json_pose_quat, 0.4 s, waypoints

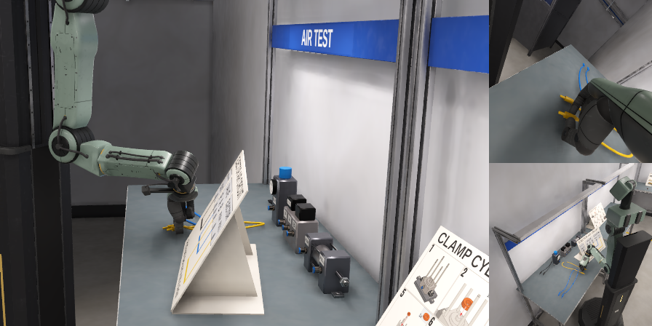R 299 123 10, 2 12 -99, -51 85 9, 0, tips 23 42 127, 25 67 129, 8 52 84, -13 49 74. Base. Camera 1084 -1322 565, -37 91 -21, 92 38 3
{"arm": {"position": [0.299, 0.123, 0.010], "rotation": [0.027, -0.264, 0.963, 0.054], "gripper": 0.000, "thumb": [0.023, 0.042, 0.127], "index": [0.025, 0.067, 0.129], "middle": [0.008, 0.052, 0.084], "ring": [-0.013, 0.049, 0.074]}, "base": [0.000, 0.000, 0.000]}

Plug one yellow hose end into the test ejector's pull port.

{"arm": {"position": [0.300, 0.123, 0.046], "rotation": [0.027, -0.269, 0.961, 0.054], "thumb": [0.025, 0.063, 0.116], "index": [0.029, 0.047, 0.117], "middle": [0.008, 0.053, 0.078], "ring": [-0.013, 0.050, 0.070]}, "base": [0.001, 0.000, 0.000]}
